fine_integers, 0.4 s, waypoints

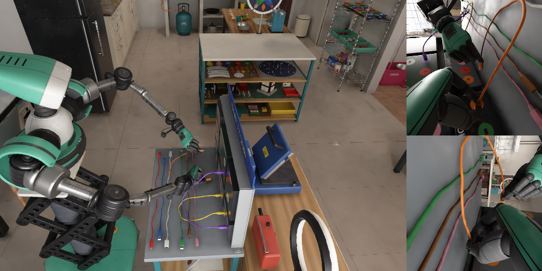R 640 54 800, 75 21 -62, -19 98 11, 0, tips 14 38 124, 17 55 124, 7 44 63, -10 42 57, -22 41 51. L 618 206 864, 77 1 -64, -2 100 0, 2, tips 15 -34 124, 16 -58 126, 7 -45 65, -10 -43 57, -21 -41 52. Base. Camera 568 -888 1840, 5 78 -62, 100 -5 2
64004,5396,79998,-1586,22436,2234,0,1396,3792,12377,1695,5512,12427,679,4445,6306,-980,4188,5651,-2176,4090,5099,61841,20562,86426,-191,22609,69,228,1506,-3429,12422,1565,-5827,12607,679,-4487,6460,-1016,-4278,5740,-2137,-4108,5205,0,0,0

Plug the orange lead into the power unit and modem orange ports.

64509,6344,82994,-217,22427,717,0,1595,4141,12277,1686,5263,12427,680,4427,6518,-978,4219,5887,-2080,4072,5307,61834,20612,86506,-193,22607,66,83,1630,-4259,12208,1654,-4983,12336,676,-4482,6465,-1062,-4228,5581,-2113,-4116,5117,1,-13,-1
